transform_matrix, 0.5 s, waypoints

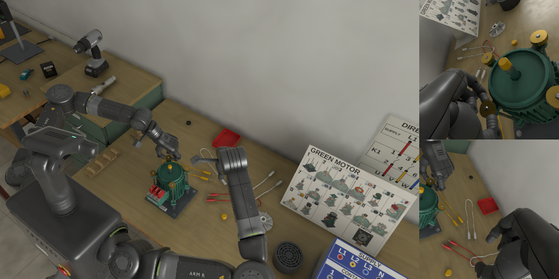R 424 -252 351, 0 0 -100, 82 57 0, 20, tips 15 22 124, 15 71 125, 7 44 74, -10 40 66, -21 39 60. L 462 13 172, 0 1 -100, -37 93 1, 8, tips 19 -31 106, 18 -62 108, 7 -45 63, -10 -43 56, -22 -41 51. Base. Camera -146 -537 1225, 57 34 -75, 56 -83 5
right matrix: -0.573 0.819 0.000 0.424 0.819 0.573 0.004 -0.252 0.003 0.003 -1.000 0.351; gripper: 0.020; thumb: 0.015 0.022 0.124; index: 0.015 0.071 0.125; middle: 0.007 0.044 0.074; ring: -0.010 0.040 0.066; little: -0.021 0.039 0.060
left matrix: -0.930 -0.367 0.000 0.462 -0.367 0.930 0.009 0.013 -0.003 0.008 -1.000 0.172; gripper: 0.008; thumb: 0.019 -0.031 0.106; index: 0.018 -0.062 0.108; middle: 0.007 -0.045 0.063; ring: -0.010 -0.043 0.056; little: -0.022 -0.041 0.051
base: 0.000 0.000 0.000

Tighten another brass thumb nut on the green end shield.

right matrix: -0.573 0.819 0.000 0.424 0.819 0.573 0.005 -0.252 0.004 0.003 -1.000 0.351; thumb: 0.016 0.022 0.124
left matrix: -0.976 -0.218 0.001 0.462 -0.218 0.976 0.007 0.012 -0.002 0.007 -1.000 0.172; gripper: 0.000; thumb: 0.020 -0.054 0.091; index: 0.023 -0.038 0.092; ring: -0.011 -0.044 0.055; little: -0.021 -0.041 0.051
